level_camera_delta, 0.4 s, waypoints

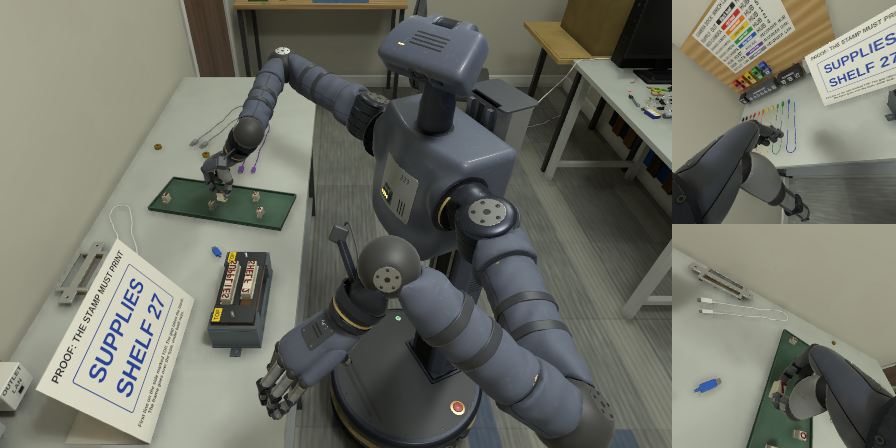R -312 736 934, 0 100 -1, -94 0 34, 6, tips 15 32 124, 15 62 125, 7 44 65, -10 41 57, -22 40 52. L -42 576 315, 0 100 0, 91 0 41, 96, tips 15 12 123, 21 -106 124, 4 -106 125, -12 -107 122, -28 -104 102. Base. Camera 1690, 0 67 74, 100 0 0

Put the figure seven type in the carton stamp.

R538491385500486499494t501513496i502488496m500501497r499502498l500501498 L500500499500500500500
